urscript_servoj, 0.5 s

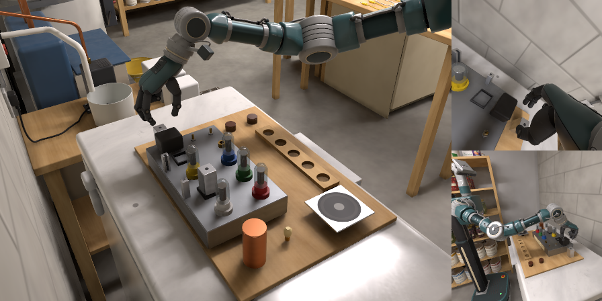R joints 62 35 -27 54 50 -71 -12, 732 -346 129, 0 0 -100, 99 17 0, 44, tips 15 17 124, 23 76 125, 6 77 125, -10 40 66, -22 39 60. Torso joints 712. Base. Camera 854 516 652, -25 -76 -60, -94 34 -4
servoj([1.0751, 0.6084, -0.4748, 0.9452, 0.8701, -1.2429, -0.2028])
rq_move(137)
set_thumb([0.015, 0.017, 0.124])
set_index([0.023, 0.076, 0.125])
set_middle([0.006, 0.077, 0.125])
set_ring([-0.010, 0.040, 0.066])
set_little([-0.022, 0.039, 0.060])
set_torso([0.712])
set_base([0.000, 0.000, 0.0000])

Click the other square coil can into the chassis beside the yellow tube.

servoj([1.0869, 0.6002, -0.4563, 0.7841, 0.9009, -1.1630, -0.3378])
rq_move(138)
set_thumb([0.015, 0.017, 0.123])
set_index([0.022, 0.077, 0.125])
set_base([0.000, 0.000, 0.0001])
